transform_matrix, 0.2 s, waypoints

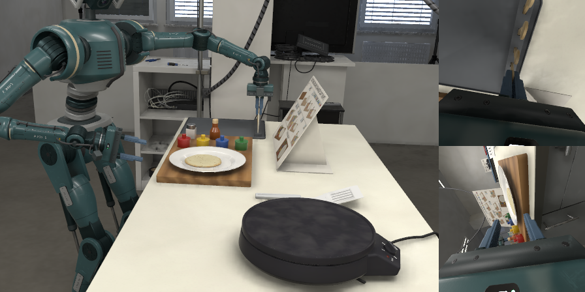R 362 -197 921, 83 51 -24, -20 -12 -97, 50. L 543 458 937, 0 0 -100, 94 34 0, 3. Base. Camera 1208 -1494 1432, -38 87 -30, 91 41 3
right matrix: 0.526 -0.203 0.826 0.362 -0.850 -0.119 0.512 -0.197 -0.005 -0.972 -0.235 0.921; gripper: 0.050
left matrix: -0.335 0.942 -0.003 0.543 0.942 0.335 0.000 0.458 0.002 -0.003 -1.000 0.937; gripper: 0.003
base: 0.000 0.000 0.000

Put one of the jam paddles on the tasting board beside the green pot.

right matrix: 0.526 -0.202 0.826 0.362 -0.851 -0.120 0.512 -0.197 -0.004 -0.972 -0.235 0.921
left matrix: -0.336 0.942 -0.003 0.543 0.942 0.336 0.001 0.459 0.002 -0.002 -1.000 0.955; gripper: 0.000
